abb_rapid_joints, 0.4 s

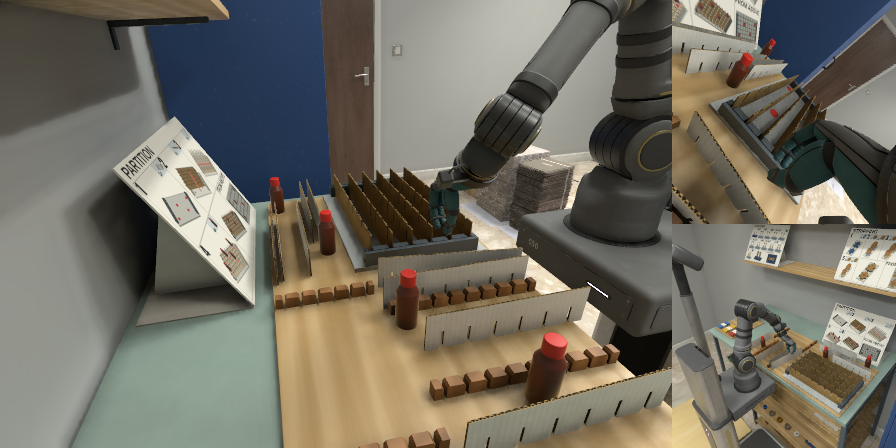R joints 11 7 28 126 -44 65 129, 385 -18 108, 1 0 -100, 7 -100 0, 11, tips 12 28 104, 18 51 105, 4 51 105. Torso joints 584. Base. Camera 662 514 402, -15 -89 -44, -98 19 -5
MoveAbsJ [11.2,7.5,27.9,125.8,-44.3,65.2,128.7], vmax, fine, tool0;
g_MoveTo 10.8;
Set_thumb [12.4,27.6,104.1];
Set_index [17.7,51.0,104.8];
Set_middle [3.6,51.0,105.0];
Set_torso [583.5];
Set_base [0.0,0.0,0.0];

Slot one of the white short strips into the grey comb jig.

MoveAbsJ [7.2,14.6,28.9,120.6,-41.9,71.7,139.2], vmax, fine, tool0;
g_MoveTo 10.9;
Set_thumb [12.5,28.0,104.1];
Set_middle [3.6,51.2,105.1];
Set_base [0.1,0.1,0.0];
